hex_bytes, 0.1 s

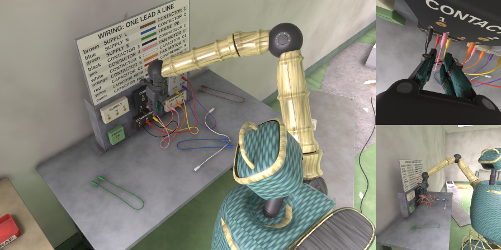R -145 1003 1080, -13 98 13, 74 1 68, 20. Base. Camera 1193, 0 72 70, 100 0 0

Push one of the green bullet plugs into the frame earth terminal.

74F70C8118097DA7C992B800800800
